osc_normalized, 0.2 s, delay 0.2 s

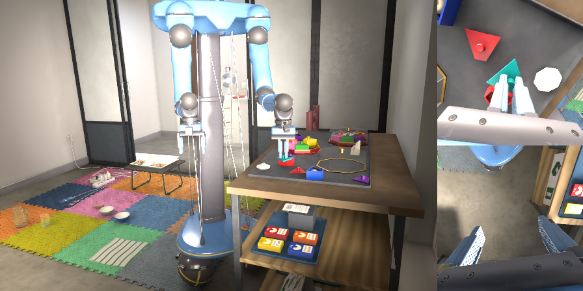R 383 -238 902, 2 0 -100, 51 86 1, 94. L 604 95 885, 0 0 -100, -58 -81 0, 13. Base. Camera 1707 -623 1268, -90 35 -25, 37 93 -5

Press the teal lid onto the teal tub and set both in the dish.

[0.000, 0.000, 0.000, 0.000, 0.000, 0.000, -1.00, -0.120, 0.230, 0.049, 0.008, -0.001, -0.171, 1.00, 0.000, 0.000, 0.000]
